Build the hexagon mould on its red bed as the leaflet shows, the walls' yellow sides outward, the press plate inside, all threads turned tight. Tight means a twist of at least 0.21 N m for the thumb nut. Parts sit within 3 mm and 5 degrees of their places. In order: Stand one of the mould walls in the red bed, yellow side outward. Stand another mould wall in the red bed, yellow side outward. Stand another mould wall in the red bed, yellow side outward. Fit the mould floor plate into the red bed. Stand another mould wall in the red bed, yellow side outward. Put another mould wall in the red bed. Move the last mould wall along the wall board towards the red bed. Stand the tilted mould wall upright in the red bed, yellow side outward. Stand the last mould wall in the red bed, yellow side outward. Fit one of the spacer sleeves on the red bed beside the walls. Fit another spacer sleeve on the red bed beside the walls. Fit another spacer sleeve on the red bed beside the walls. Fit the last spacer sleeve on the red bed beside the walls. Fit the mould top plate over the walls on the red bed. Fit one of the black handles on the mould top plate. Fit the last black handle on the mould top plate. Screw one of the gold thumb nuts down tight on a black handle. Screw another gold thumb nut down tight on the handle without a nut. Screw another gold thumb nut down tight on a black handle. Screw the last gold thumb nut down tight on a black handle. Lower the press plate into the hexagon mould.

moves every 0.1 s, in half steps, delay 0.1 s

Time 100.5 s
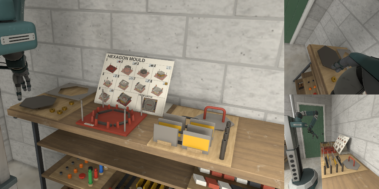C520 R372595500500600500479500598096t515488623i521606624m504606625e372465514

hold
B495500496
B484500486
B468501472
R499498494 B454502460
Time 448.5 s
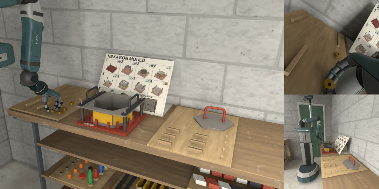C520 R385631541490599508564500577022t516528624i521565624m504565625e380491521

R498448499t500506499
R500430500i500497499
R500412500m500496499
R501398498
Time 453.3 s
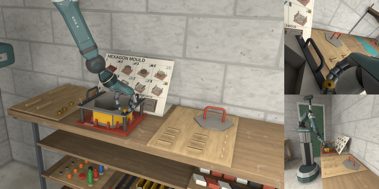C520 R482607495498599512599500510021t516529624i521564625m504564625e414478470

hold
hold
R520502487500504500500t500505498m500497499
R536502482500506500500t500502500i500499500m500499500
R533502503501502498500t499501500i500502500m500503501
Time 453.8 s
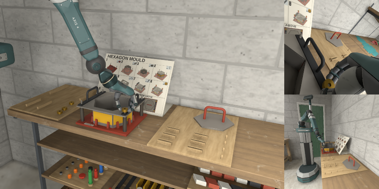C520 R484608493498599512600501509024t518524625i521563625m505562624e415480469

R518502529501494498500t497505499i500504500m500505501
R503502532m500504500
R487502520500496497500
R467500507501496498500
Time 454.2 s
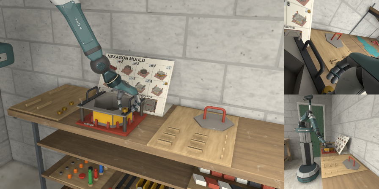C520 R486608498498599513599501511033t516519625i521566625m505567625e415481472

R450498500t500507499
R454498495500498500500t499502499i500501500m500501500
R468502489t499500500
R480504470499504502500m500491498
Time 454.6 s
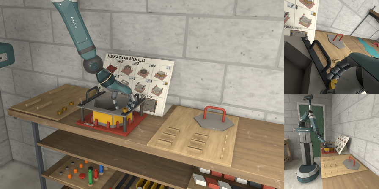C520 R478607498499599513599499513031t516526624i521567625m505577627e413477472

R489504452500510503500m500487497
R500504447500510503500i500499500m499482496
R509506454499508504500i498493499m499479495
R526504472500506503500i497486499m500484496
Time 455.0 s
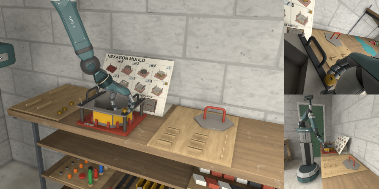C520 R479607491500599513600499508034t515525624i523579626m504569625e414477468

R544502491i498485498m500499500
R546500509i499491498m500506502
R533500520500498500500i501500500m500507502
R513500535500494500500i501504501m500505501
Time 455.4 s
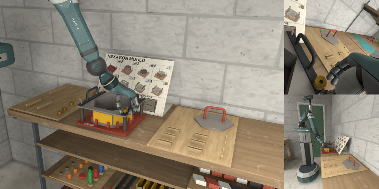C520 R486608490499599513600500506025t514524624i520563624m504565624e415480468

R502498547500490500500
R493500542t509506500
R484500528501496498500t514511500i500501500
R470500510501498498500t512515499
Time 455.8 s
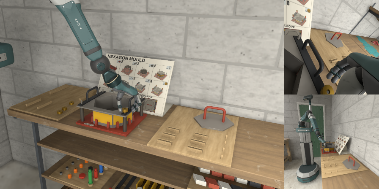C520 R485608498498599512599501511036t512517625i521567625m504568625e415480472

R452500497t506510499
R453500492500498500500t499501500
R466500489500500500500t496497500
R480502470499504502500m500491498
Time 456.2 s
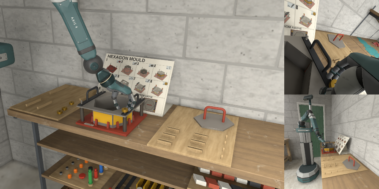C520 R478608498499599513599499513030t518528624i521568625m504578627e413477472

R489504452500508503500m500486497
R501504448500510503500m499481496
R511504453500510503500m499479495
R527504471i497486498m501484495
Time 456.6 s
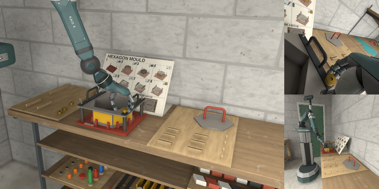C520 R479608492500599513600499508034t515526624i523580627m504569625e414477468

R543504490499504502500i498485498m500499500
R544502508499500502500m500506502
R533500520500498500500i499500500
R513498535500494500500i500503500m500505501
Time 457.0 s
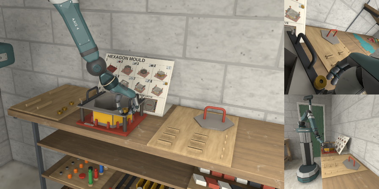C520 R486608490499599513600501507026t514524624i521564625m504565624e415480468

R504498548501492498500t503503500i500504501m500502501
R493500542501492498500t509506501
R485500526t513512500
R468500509501498498500t510515499
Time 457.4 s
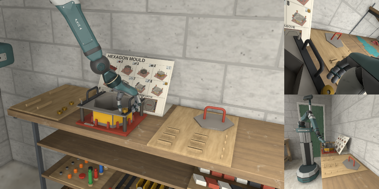C520 R485608498498599512599500512036t513518625i521568626m504568625e415481472

R452498497500498500500
R453498492t499500500
R467500490t497497500
R480504470499506502500m500491498
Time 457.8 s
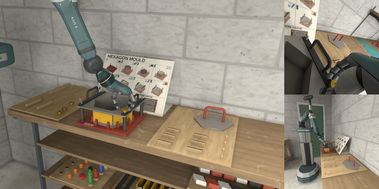C520 R478608498499599513599499513030t518528624i521568626m504578628e413477472

R490504450500510503500t498498500m500486497
R500504447500510503500m500481495
R511504453500508503500i498492498m500480494
R527504471500506503500i498485498m501485495
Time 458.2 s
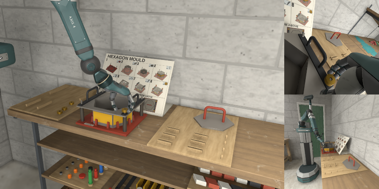C520 R479608491500599513600499508034t516526624i522580627m504568625e414477468

R543504490i499485497m500500501
R534502501m500506502
R514498501500500500500i500501500m500507502
R501498498i500504501m500504501
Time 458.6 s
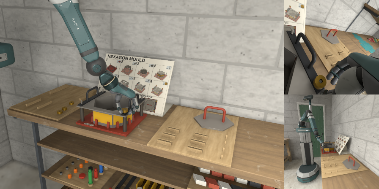C520 R485608489499599513600500506024t515526624i521564624m504566624e415479467

hold
Ri500502501
R512502507
R521502516500498500500
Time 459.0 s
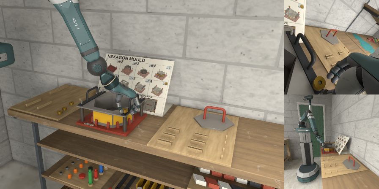C520 R485608489499599513600500506028t515526624i521568625m504568625e415480467

R515500534498494499500
R504500548500490497500
R493500542t508506500
R484500528501496498500t516509501
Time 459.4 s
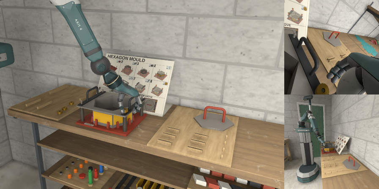C520 R487608495499599512599500511037t502516624i521568626m504568625e415481471

R470500513t517515500
R456502499500498500500t510514498
R456500492t501504499
R467500487500500500500t497498500
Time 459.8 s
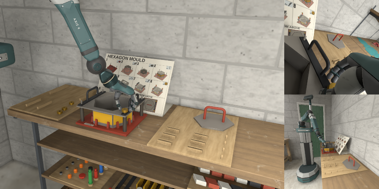C520 R480608498499599513599499513026t520529624i521568626m505572626e413478472

R479502469499506502500t495496501
R490504450500510503500m499488498
R501504448500510503500m499483496
R511504456500508503500i498491499m499483496
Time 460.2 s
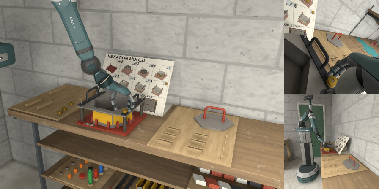C520 R479608493500599513600499509037t516526624i523579627m504575627e414477469

R529502475499506502500i498485498
R546500495i499487498m500502501
R544500511500500500500i500496499m500505501
R530500520500498500500i500502500
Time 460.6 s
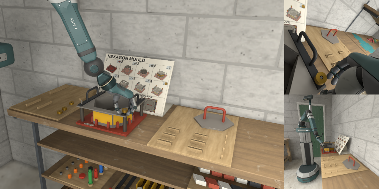C520 R485608489499599513600500506024t515525625i521565625m504565624e416480467

R513500535500494500500
R504498548500492500500
R493500542501492498500t508505500
R481500528t516508500i500501500
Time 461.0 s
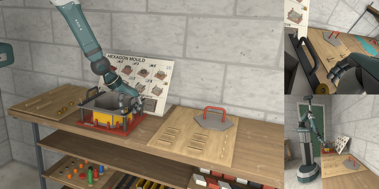C520 R487608495498599512599501510036t501517624i521567625m504568625e415481471

R468500516501498498500t519514500
R456500502500498500500t512514498
R457500490t502504499
R466500485t496498500
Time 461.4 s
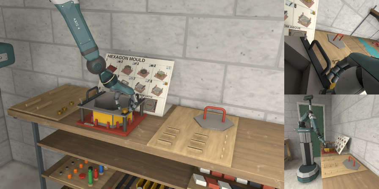C520 R480608498499599513599499513026t521529624i521568625m504572626e413478472

R480502467499506502500t495496501m500493499
R490504447500510503500m500488498
R501504446500510503500i500499500m500483496
R511506456500508503500t499500500i498490499m501483496
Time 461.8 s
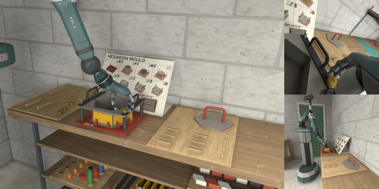C520 R479608493500599513600499510037t516525624i523580626m504575627e414477469

R530502477499506502500i498485498m500493498
R546500495i499487498m500502501
R544500511500500500500i500496499m500505501
R530500520500498500500i500502500
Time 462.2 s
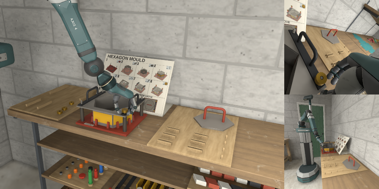C520 R485608489499599512600500506024t515525624i521565625m504565624e416480467

R513500535500494500500i500504501
R504498548501492498500
R491500541501494498500t508505500
R482500527501496498500t516508501
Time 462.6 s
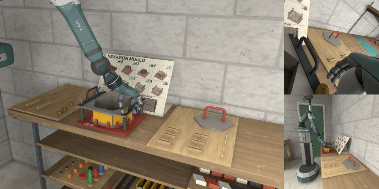C520 R487609495498599512599500510036t500517623i521568625m504568625e415481471

R468500516501496498500t519514500
R456500502t512514499
R456500492t502504500
R466500485500502500500t496498500
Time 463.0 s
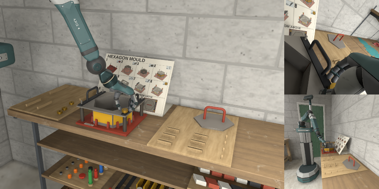C520 R480608498499599513599499513026t521529624i521568625m505572626e413478472

R480502467499506502500
R491504448500510503500m499488498
R501504446500510503500t498499500m499483497
R511506453500508503500i498491498m499482496
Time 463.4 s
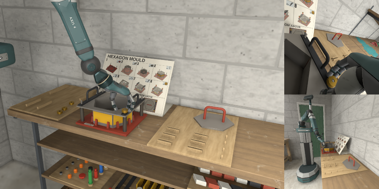C520 R479608493500599513600499509036t516526624i523579627m504576627e414477469

R529502475499506502500i498485498m500491497
R545500494i499487498m500501500
R536500502i500497499m500505501
Ri500502500
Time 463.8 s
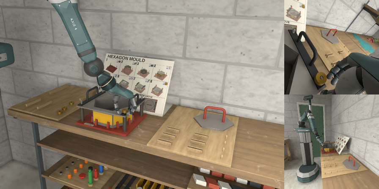C520 R485609489499599513600500506024t515526624i521565625m504564624e416480467

Rm500503501
hold
R502500501
R510500510500498500500
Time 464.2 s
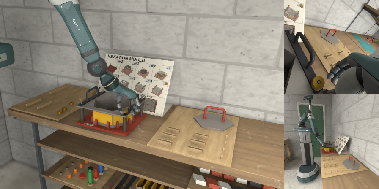C520 R485609489500599513600500506027t515526624i521567625m504568625e416480467

R516500519
R511500536500494500500
R503500550500492500500
R492500544500492500500t508504500
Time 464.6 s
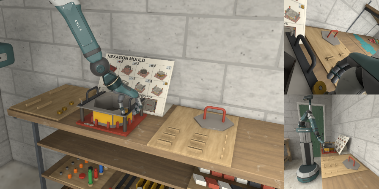C520 R487609493499599512600500509031t504522624i521567625m504568625e416482470

R481500528t516506501
R466500515501498498500t520512501
R456500502501498498500t514514499
R456500492t503504499
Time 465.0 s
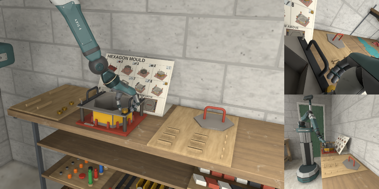C520 R482609498499599512599500513027t518525625i521567625m504568625e414479472

R466500485t497499500
R480502467500506503500t494497500m500492498
R491504448500510503500m500487497
R503504447500510503500m499482496
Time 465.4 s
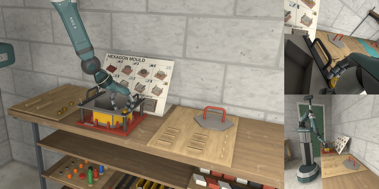C520 R478608495500599513599499511035t516526624i522572626m505581628e413477470

R511504453500508503500i498492499m500481495
R528502473500506503500i498486499m500490497
R545502494i499488499m500501501
R544502511500500500500i500496499m500506502
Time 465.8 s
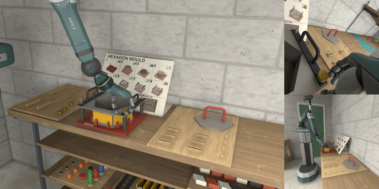C520 R482609488499599513600500506024t515526624i521568625m504562623e415479467

R533500520500496500500i500501500
R513498535500494500500i501503500
R502498547501492498500
R491500541501492498500t508505500
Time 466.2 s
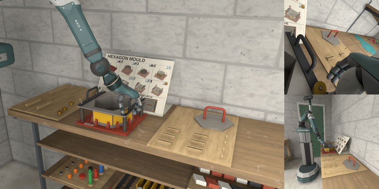C520 R487609493499599513600500509032t505521624i521567625m504568625e416482470

R483500530t516508501
R468500516501498498500t518513500
R454500501500498500500t512514499
R456500489t502503499
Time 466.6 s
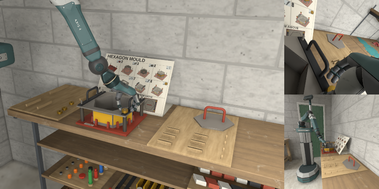C520 R482609498499599513599500512027t518526624i521568625m504568625e414479472

R466500485t496498500
R480502467499506502500
R490504450500510503500m499487497
R491504456m499482496
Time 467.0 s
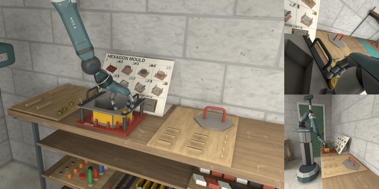C520 R478608495500599513599499512036t516526624i523572626m505581628e413477470

R489504469m499481495
Ri496485499m500485496
Ri496481498m500495499
Ri496477497m500504502
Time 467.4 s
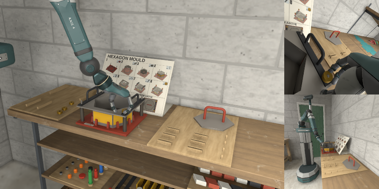C520 R478608491500599513600499509032t516525624i523583627m504561623e414477469

R498504486500502503500i497475496m501507502
R507504478500504503500i497473495m501507502
R523504480499504502500i498472494m500503501
R538502489499504502500t499500500i499475493m500501500
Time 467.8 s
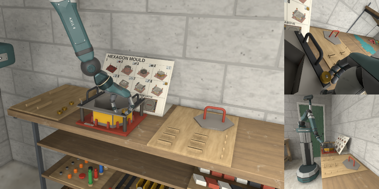C520 R480609489499599513600500507028t516526624i520569626m504568625e415478467

R542500507500502500500
R535500517500498500500i501502501
R519500532500494500500i501513504
R506498545501492498500i501515505
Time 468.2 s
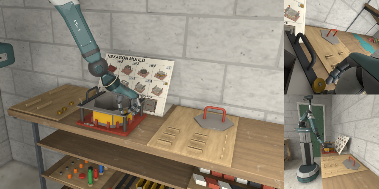C520 R487609491499599512600500507023t512523624i520554621m504568625e416481468

R493500545501492498500t507504500i501511503
R485500534t515505501
R469500521500498500500t522506502
R454500511500498500500t526509502
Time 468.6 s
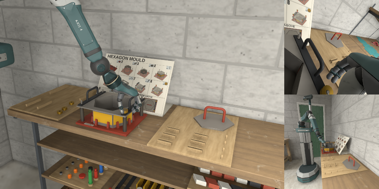C520 R485609497498599512599500512035t501518623i521568625m504568625e415481472

R455500496t515509499
R466500485t500501500
R479502469502506501500t494498500
R489504449500510503500m499490498
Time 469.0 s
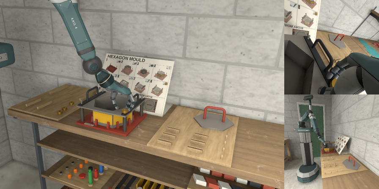C520 R478608498499599513599499513031t521528624i521568625m506579627e413478472

R506504449496506502500m498484497
R525504467493498502500m498480495
R530502480490490500500m499478494
R522502491486482499500i496498499m499482494
